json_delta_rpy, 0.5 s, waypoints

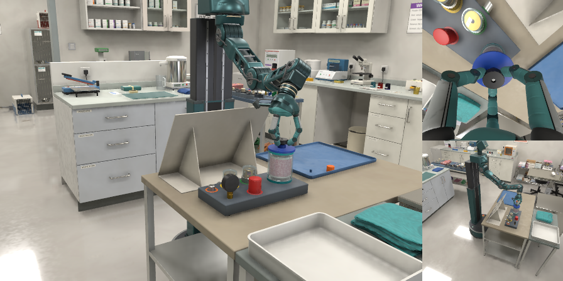R 663 -85 179, 0 0 -100, -35 94 1, 32, tips 0 -23 150, 22 13 151, -21 12 151. Base. Camera 1678 -804 508, -88 40 -26, 41 91 1

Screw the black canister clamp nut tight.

{"arm": {"position": {"x": -0.2, "y": -0.2, "z": 1.1}, "rotation": {"roll": -0.1, "pitch": 0.0, "yaw": -19.3}, "grip": 0.13, "thumb": {"thumb_x": 0.0, "thumb_y": -1.5, "thumb_z": 0.4}, "index": {"index_x": 1.2, "index_y": 0.1, "index_z": 0.2}, "middle": {"middle_x": -1.2, "middle_y": 0.1, "middle_z": 0.2}}}
